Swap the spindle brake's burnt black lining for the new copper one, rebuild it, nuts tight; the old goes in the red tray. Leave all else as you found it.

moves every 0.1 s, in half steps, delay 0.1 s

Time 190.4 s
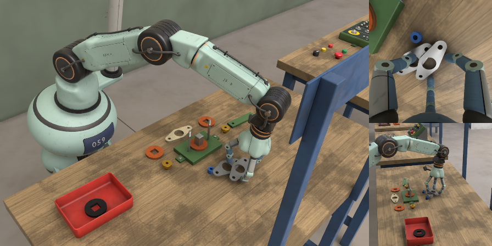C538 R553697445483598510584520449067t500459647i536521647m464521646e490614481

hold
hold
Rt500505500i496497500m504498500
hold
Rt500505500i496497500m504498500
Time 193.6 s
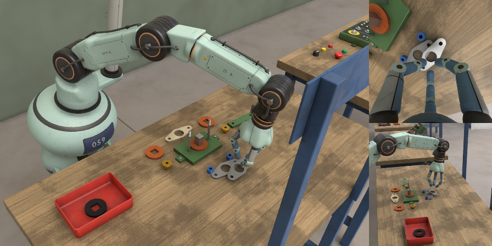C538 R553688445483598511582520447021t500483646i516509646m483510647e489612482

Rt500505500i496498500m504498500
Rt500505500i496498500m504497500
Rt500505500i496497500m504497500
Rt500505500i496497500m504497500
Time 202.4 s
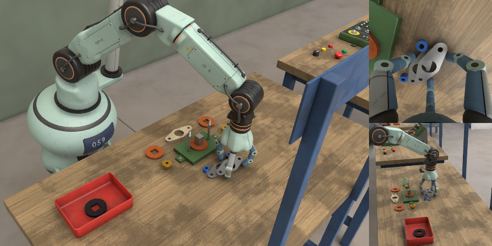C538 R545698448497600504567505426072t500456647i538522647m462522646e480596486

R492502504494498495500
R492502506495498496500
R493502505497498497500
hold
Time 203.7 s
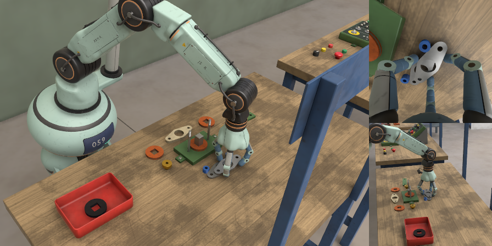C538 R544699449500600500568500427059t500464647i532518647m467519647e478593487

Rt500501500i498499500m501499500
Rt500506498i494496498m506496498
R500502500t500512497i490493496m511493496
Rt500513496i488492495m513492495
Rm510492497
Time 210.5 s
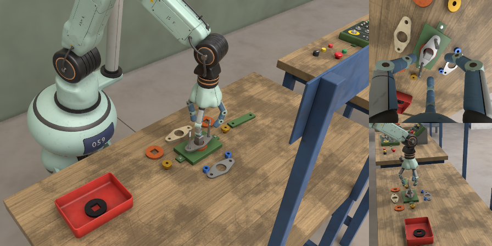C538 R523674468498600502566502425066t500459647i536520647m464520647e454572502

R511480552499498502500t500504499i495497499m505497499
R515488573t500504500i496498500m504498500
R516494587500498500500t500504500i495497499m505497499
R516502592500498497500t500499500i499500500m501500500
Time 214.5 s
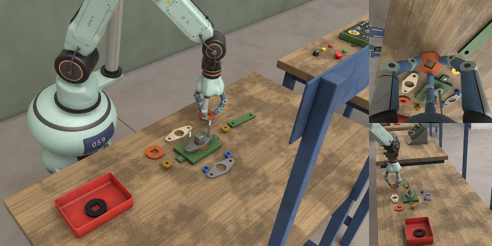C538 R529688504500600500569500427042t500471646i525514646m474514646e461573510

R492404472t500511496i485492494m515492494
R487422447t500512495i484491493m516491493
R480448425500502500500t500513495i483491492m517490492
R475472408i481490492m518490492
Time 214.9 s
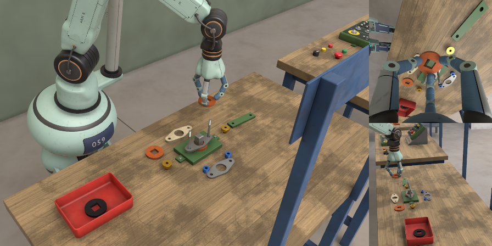C538 R527669495501600500569500427042t500471646i525514646m475514646e451568510

R473492401t500514494i480489491m519489491
R475504406t500515494i479489490m520489490
R479516419499502502500t500516494m521488490
R487530447t500517493i477488488m522487489
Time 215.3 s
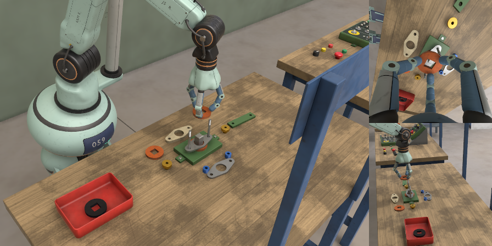C538 R522668475501600501568500427042t500471646i525514646m475514646e448568507

R494540474t500518493i476487488m523487489
R498544490t500518492i475486487m524486487
R498546499
R500536500
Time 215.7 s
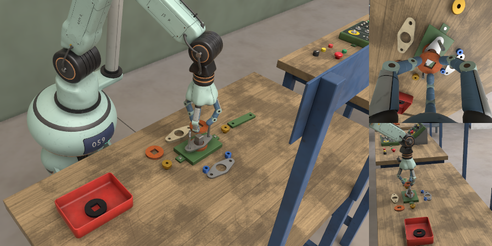C538 R520677470500600501568501426042t500471646i525514646m474514646e452570503

R502524501
hold
R500502500
hold
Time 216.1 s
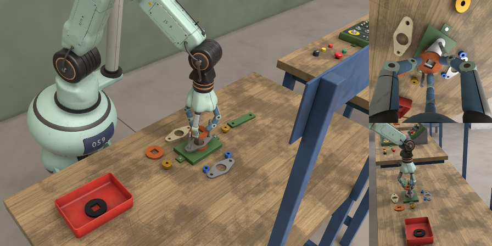C538 R520681470500600500568500426042t500472646i525514646m474514646e454572502

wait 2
R501502498498500499500
R503504497498502499500
R503506497498502499500
R503508497
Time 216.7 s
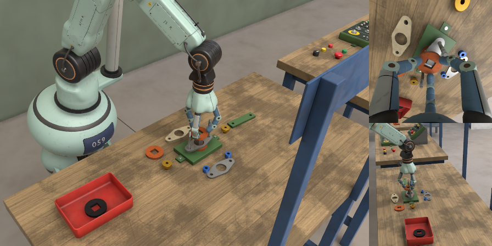C538 R521682469501600500567499426042t500472646i525514646m474514646e454572502

R501510498
R500508500
hold
hold
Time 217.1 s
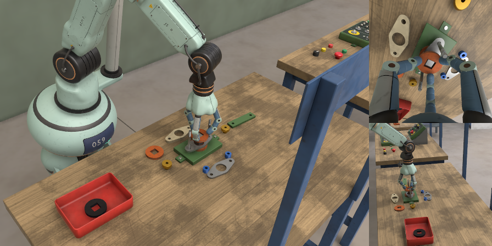C538 R521684469501600499567499426042t500472646i525514646m474514646e455572501

R500500500
hold
R500502500
R500514500
R500526500
R500526500
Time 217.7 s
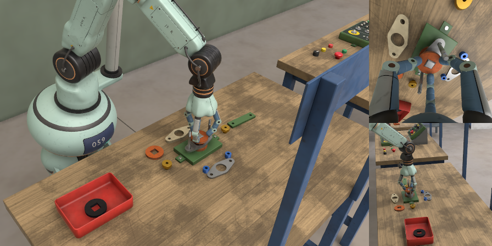C538 R521686469501600499567499426042t500472646i525514646m474514646e456573501

R500520500t500519492m525486487
R500512500t500513495i482490491m518490492
Rt500502499i495498498m505497498
Rt500493501i505503501m496503501
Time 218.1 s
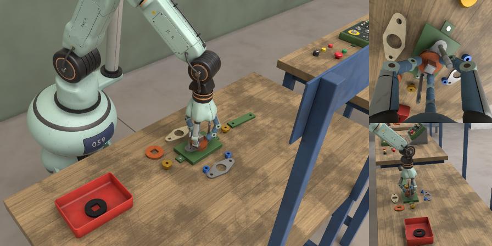C538 R521690469501600499567499426042t500472646i525514646m474514646e458574500

Rt500492501i507504501m494504501
Rt500491501i508505501m493505501
Rt500492501i504503500m496502500
Ri501501500
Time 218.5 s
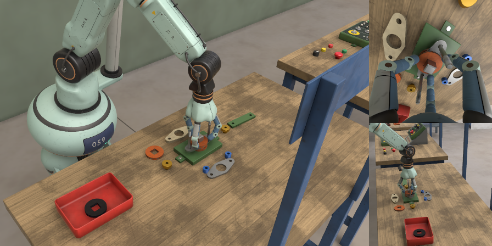C538 R521690469501600499567499426056t500464646i531518647m469518647e458574500

Rt500500501
Rt500502500
Rt500503500
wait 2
R500486500t500496500i504502500m496503500
R500470500
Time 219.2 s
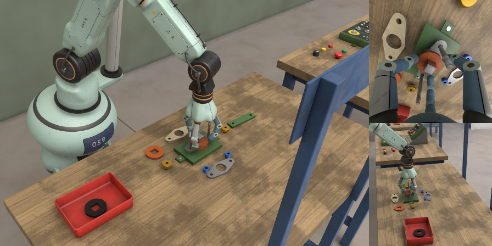C538 R521690469501600499567499426057t500464647i531518647m469518646e458574500

R499452502
R499440502m498501500
R500438500
R501442498
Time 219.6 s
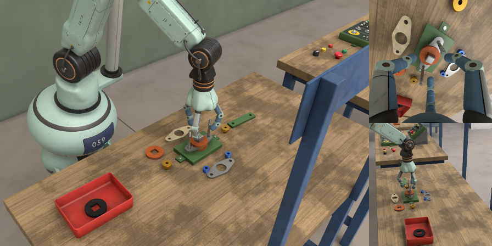C538 R521678469501600499567499426065t500460647i535520647m465521646e454571502

R508454491
R517466480
R531480461503498503500
R543488442505498504500
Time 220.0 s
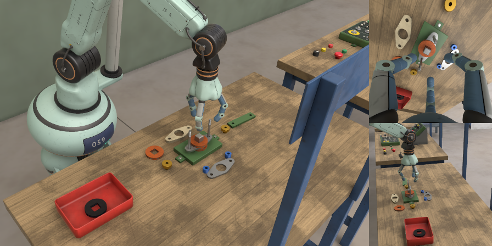C538 R524669466501600499567499426066t500460647i535520647m465521646e451570503

R551496433505498504500
R551504433505498504500
R544522445503500503500
R535540456502500504500
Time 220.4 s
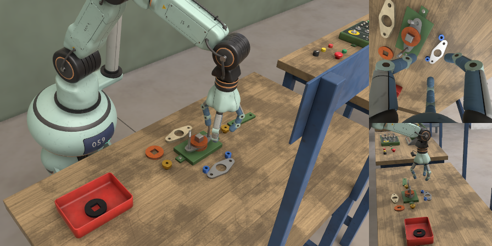C538 R534669452497600504568505427066t500460647i535520647m465521646e463579495

R523562470
R515580482500498500500
R508580491
R503568497
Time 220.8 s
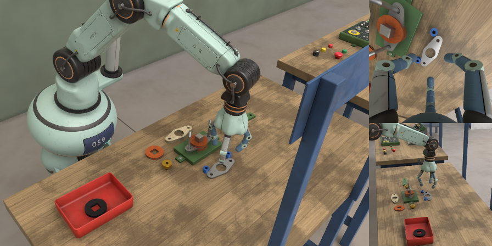C538 R539683446495600505569507427066t500460647i535520647m465521646e472588488

R500550500
R499530502
R499514502
R500504500
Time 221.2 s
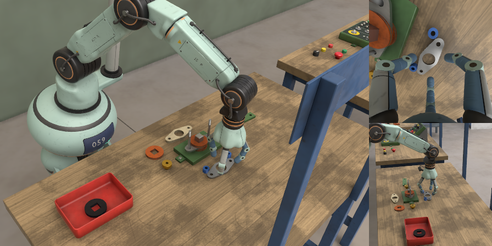C538 R539693446496600504569506427066t500460647i535520647m465521646e475592486

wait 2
R500502500
R500506500498498499500
R500510500
R500510500
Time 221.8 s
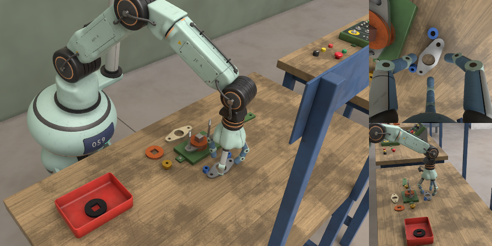C538 R539694446496600504569505428066t500460647i535520647m465521646e475592486

R501512498
R500512497
R498512499
R500510500
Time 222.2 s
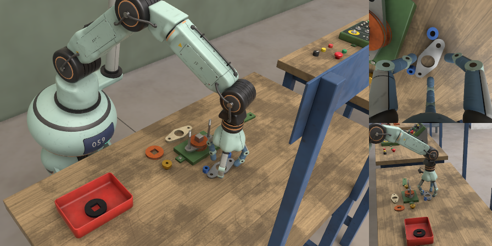C538 R539696446496600504569505428066t500460647i535520647m465521646e476593485

R500508500
R500506500
hold
R500502500
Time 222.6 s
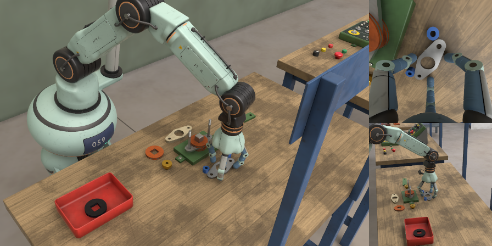C538 R539698446496600504569505428066t500460647i535520647m465521646e477594485

R500502500
R500504500
hold
R500500500
Ri501501500m500500501
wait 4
Rt500506500i496498500m505497500
hold
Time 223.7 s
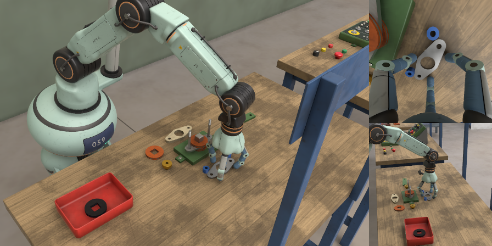C538 R539698446496600503569505428066t500460647i536521647m465520647e477594485

Ri496497500
Rt500506500i496497500m505497500
Rt500501500i496497500m505497500
Ri495498500m505497500
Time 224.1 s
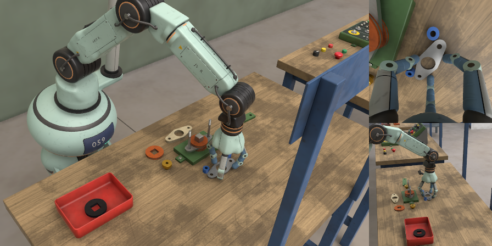C538 R539698446496600504569505428054t500466647i531518647m470517647e477594485

Rt500502499i499500499m502499499
Rt500507498i496498498m504497498
Rt500509498i495496498m505496498
Ri494496499m506496498
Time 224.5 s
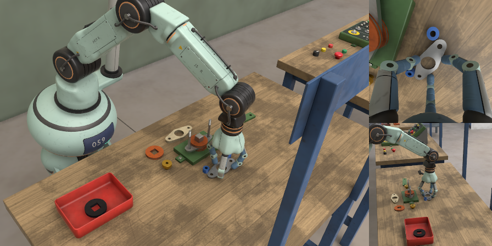C538 R539698446496600504569505428047t500469646i528517646m473516646e477594485

Ri495497499
Rt500505499i494496499m506497499
Rm505496498
hold
R500500500
R500498500
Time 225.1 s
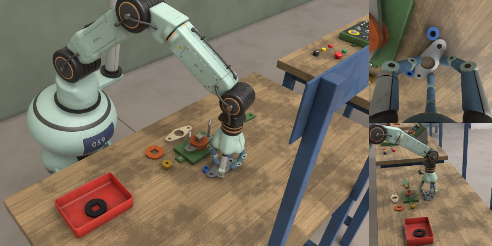C538 R539698446496600504569505428042t500470646i524516646m477515645e477594485

R500496500
R500494500
R500492500
R500492500
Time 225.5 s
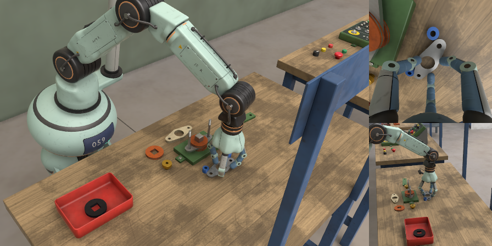C538 R539697446496600504569505428041t500470646i524516646m477514645e476593485

R500490500
R500492500
R500494500
hold
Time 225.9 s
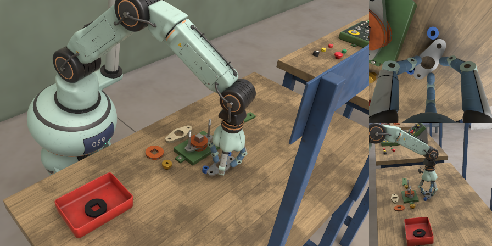C538 R539696446496600504569505428041t500470646i524516646m477514645e476593485

hold
R499484502
R499466502
R500448500
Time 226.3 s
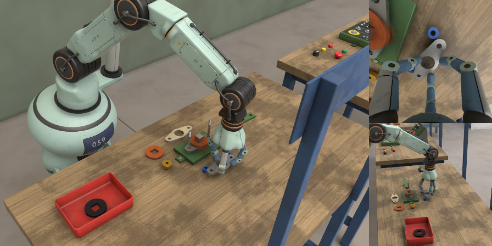C538 R539693446496600504569505428041t500470646i524516646m477514645e475592486

R500436500
R499432502
R496432505
R491434514
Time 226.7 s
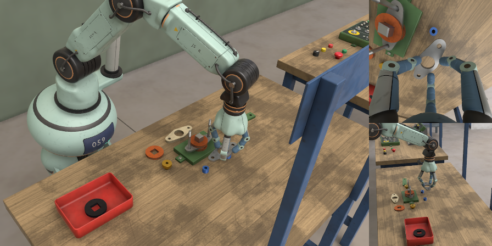C538 R539680446497600504569505428041t500470646i524516646m477514645e472588488

R485438521
R474456533502498501500
R465476544
R460490550
